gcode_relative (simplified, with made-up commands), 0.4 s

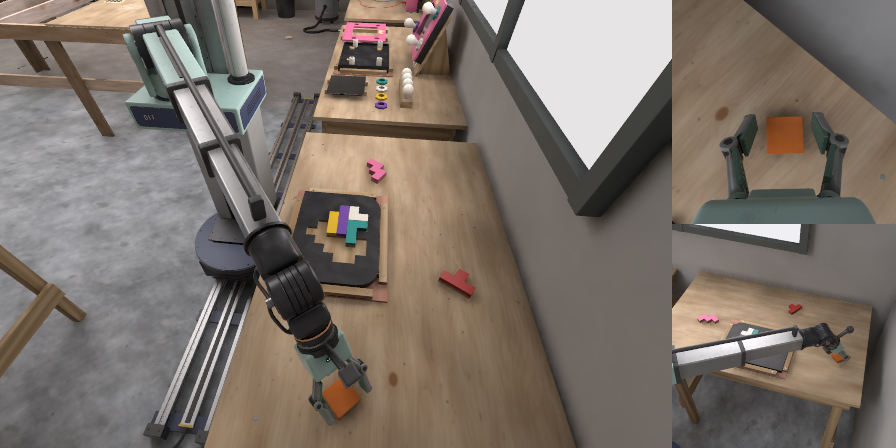R 833 607 38, 42 40 -81, 69 -72 0, 69. Camera 977 604 642, -67 -8 -74, -11 99 0

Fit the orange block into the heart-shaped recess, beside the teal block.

G91 G1 X0.2 Y0.3 Z-5.0
